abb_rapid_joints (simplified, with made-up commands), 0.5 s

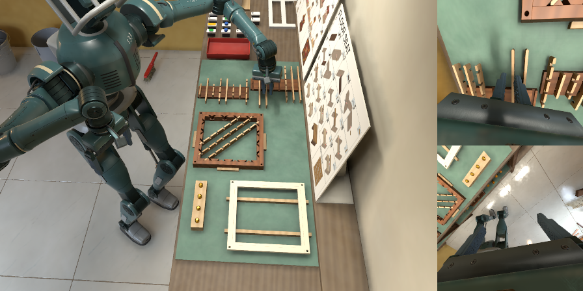R joints 127 66 -96 113 -65 109 -129, 360 -298 1188, 0 0 -100, 0 -100 0, 110. L joints 76 67 -87 92 -100 77 -48, 479 406 914, 8 4 -100, -96 -27 -9, 18. Torso joints 431. Base. Camera 972 -673 2057, -35 51 -79, 84 55 -2
T_ROB_R: MoveAbsJ [126.6,65.8,-96.2,113.0,-64.8,108.8,-129.3], v10, fine, tool0;
T_ROB_R: g_MoveTo 110.0;
T_ROB_L: MoveAbsJ [75.9,66.9,-86.7,92.0,-100.3,77.2,-48.0], v10, fine, tool0;
T_ROB_L: g_MoveTo 17.8;
Set_torso [430.7];
Set_base [0.0,0.0,0.0];

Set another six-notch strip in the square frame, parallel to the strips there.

T_ROB_R: MoveAbsJ [126.7,65.8,-96.2,112.9,-64.8,108.9,-129.3], v10, fine, tool0;
T_ROB_L: MoveAbsJ [77.7,66.9,-88.6,73.5,-96.6,73.6,-54.5], v300, fine, tool0;
Set_base [-0.1,-0.3,0.0];
